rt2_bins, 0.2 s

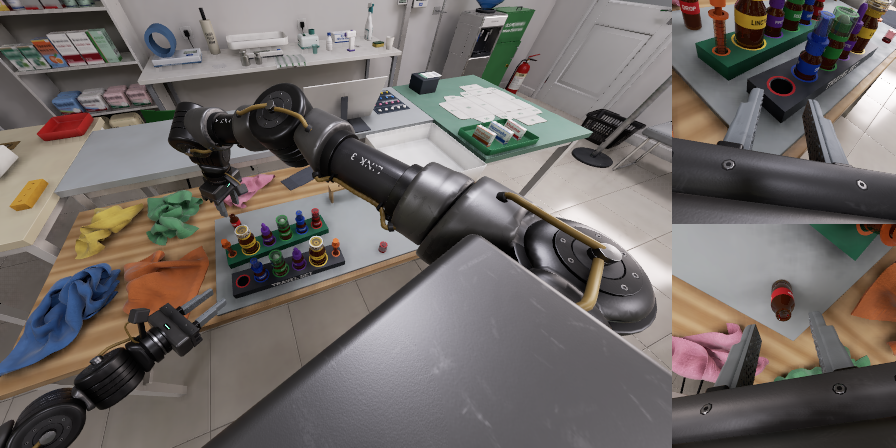R 697 -58 127, 13 10 -99, -56 83 1, 47. L 462 82 76, 37 -88 -31, -92 -38 0, 39. Base. Head -36 51. Camera 112 -44 637, 51 -37 -78, -59 -81 0

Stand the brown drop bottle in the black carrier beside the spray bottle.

0 129 128 113 128 128 128 147 128 128 128 128 128 128 165 128 128 128 128 128
